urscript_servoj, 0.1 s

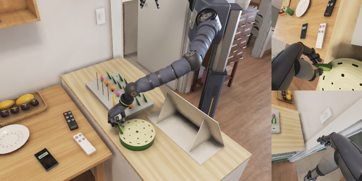R joints 144 56 -112 136 91 -78 78, 402 -181 455, 0 0 -100, 100 0 0, 96, tips 15 -12 123, 21 106 124, 4 106 125, -13 107 122, -28 104 102. L joints 60 67 -80 53 89 -40 -17, 537 643 100, -18 18 -97, -98 -2 18, 15, tips 15 -31 125, 24 -61 126, 7 -62 125, -10 -41 62, -21 -40 56. Torso joints 823. Base. Camera 412 1485 959, 4 -80 -60, -100 -6 2
servoj([2.5211, 0.9768, -1.9560, 2.3721, 1.5961, -1.3597, 1.3602]) # right
rq_move(0) # right
set_thumb([0.015, -0.012, 0.123]) # right
set_index([0.021, 0.106, 0.124]) # right
set_middle([0.004, 0.106, 0.125]) # right
set_ring([-0.013, 0.107, 0.122]) # right
set_little([-0.028, 0.104, 0.102]) # right
servoj([1.0400, 1.1767, -1.3978, 0.9259, 1.5595, -0.7000, -0.3016]) # left
rq_move(215) # left
set_thumb([0.015, -0.031, 0.125]) # left
set_index([0.024, -0.061, 0.126]) # left
set_middle([0.007, -0.062, 0.125]) # left
set_ring([-0.010, -0.041, 0.062]) # left
set_little([-0.021, -0.040, 0.056]) # left
set_torso([0.823])
set_base([0.000, 0.000, 0.0000])

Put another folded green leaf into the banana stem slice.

servoj([1.0896, 1.1957, -1.3818, 0.9517, 1.5310, -0.7629, -0.2893]) # left
rq_move(200) # left
set_thumb([0.015, -0.029, 0.125]) # left
set_index([0.024, -0.063, 0.126]) # left
set_middle([0.007, -0.065, 0.125]) # left
set_ring([-0.010, -0.041, 0.063]) # left
set_little([-0.021, -0.039, 0.058]) # left
set_base([0.000, 0.000, -0.0003])
